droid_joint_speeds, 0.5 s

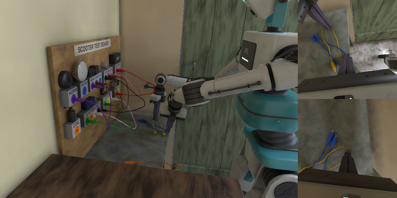R joints 31 27 -17 72 30 -93 24, 530 -362 753, 8 -3 -100, -32 -95 0, 2. L joints 69 -10 -106 65 68 -45 -3, 437 -207 761, 16 -40 -90, -99 -8 -14, 0. Torso joints 391. Base. Camera 372 908 1320, 15 -93 -33, -98 -17 3

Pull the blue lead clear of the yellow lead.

[0.00, 0.00, 0.00, 0.00, 0.00, 0.00, 0.00, 1.00, -0.01, 0.02, -0.01, 0.01, -0.02, 0.01, 0.01, 0.90, 0.000, 0.000, 0.000, 0.000]
